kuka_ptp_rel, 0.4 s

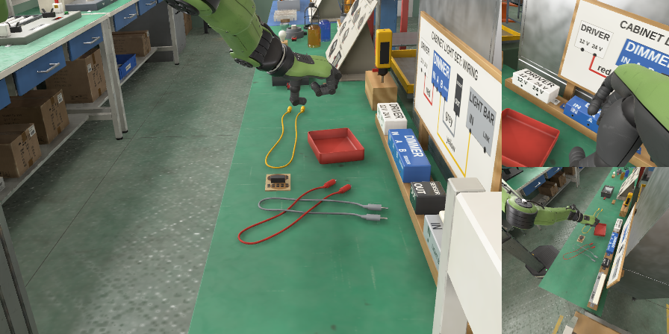R joints -33 77 101 -45 122, 434 -565 183, 40 -6 -91, 50 -82 28, 28, tips 16 14 113, 17 70 108, 6 44 74, -10 40 66. Torso joints 838. Base. Camera -657 -893 553, 82 38 -42, 39 -92 -6

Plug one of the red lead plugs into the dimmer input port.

PTP_REL {A1 14.02, A2 -18.52, A3 -11.95, A4 -15.01, A5 -1.99}
GRIP(14.6)
SET_thumb({thumb_x 0.9, thumb_y 7.5, thumb_z -0.3})
SET_index({index_x 0.0, index_y -1.5, index_z 0.0})
